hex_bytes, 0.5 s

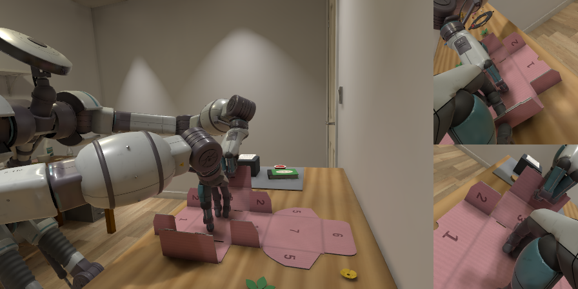R -24 329 733, 1 100 0, 34 0 94, 66, tips 21 15 153, 30 101 154, 6 102 154. L 32 262 893, 3 100 8, 34 -9 94, 2, tips 24 -40 134, 28 -67 134, 8 -58 81. Base. Camera 351, -1 16 99, 100 6 0

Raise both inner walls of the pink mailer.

8008008008008008007548167F17FB80D80580B8007F37FF800800800800800800CD57FF8818047EA72B80A80082C898800800800
